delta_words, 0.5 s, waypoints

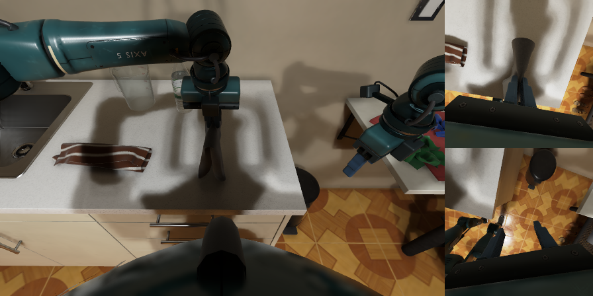R 302 364 282, -1 100 9, 87 -4 48, 61. L -22 331 381, 0 98 21, 100 0 -2, 8. Base. Head 0 48. Camera 1408, 0 74 67, 100 0 0

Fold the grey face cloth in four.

R right 0 L left 12 up 19 away 8 tipaway 0 close 2
